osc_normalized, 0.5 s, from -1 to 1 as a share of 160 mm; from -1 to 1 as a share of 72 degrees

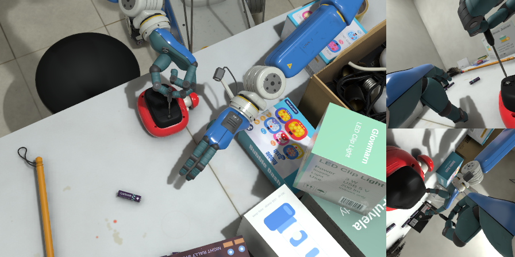R 528 -310 144, 88 -45 -16, 46 89 -1, 0, tips 18 36 107, 19 54 108, 7 44 66. L 635 -289 49, 21 -62 -76, -65 49 -58, 85, tips 15 3 124, 21 -97 125, 4 -97 125. Base. Camera 1125 -508 1289, -41 17 -90, 29 96 6

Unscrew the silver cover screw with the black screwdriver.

[-0.004, -0.004, -0.003, 0.001, 0.000, -0.042, 1.00, 0.000, 0.000, 0.000, 0.000, 0.000, 0.000, 0.000, 0.000, 0.000, -0.001, 0.002, 0.000, 0.000, 0.000, 0.000, -0.77, 0.000, 0.000, 0.000, 0.000, 0.000, 0.000, 0.000, 0.000, 0.000, 0.000, 0.000, 0.000]
